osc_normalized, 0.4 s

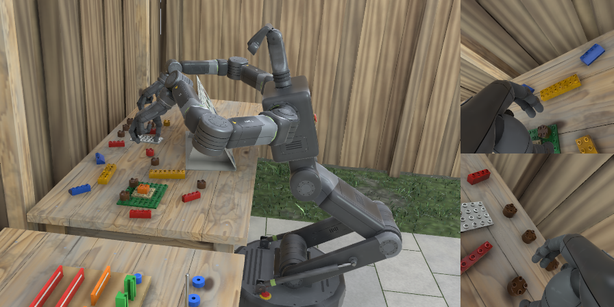R 674 -293 76, 0 0 -100, 90 45 0, 56, tips 15 11 124, 24 82 126, 6 82 125, -10 40 66, -21 39 59. L 541 248 154, 0 0 -100, -95 -31 0, 44, tips 15 -17 124, 23 -76 125, 6 -76 125, -10 -41 66, -21 -39 59. Base. Camera 129 1681 724, 8 -92 -38, -99 -11 6

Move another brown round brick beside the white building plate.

[-0.004, -0.003, -0.057, 0.000, 0.000, 0.000, -0.17, 0.000, 0.000, 0.000, 0.000, 0.000, 0.000, 0.000, 0.000, 0.000, 0.000, 0.000, 0.000, 0.000, 0.000, 0.000, -0.003, 0.002, 0.003, 0.000, 0.000, 0.000, 0.09, 0.000, 0.000, 0.000, 0.000, 0.000, 0.000, 0.000, 0.000, 0.000, 0.000, 0.000, 0.000, 0.000, 0.000, 0.000, 0.000, 0.000, 0.000]
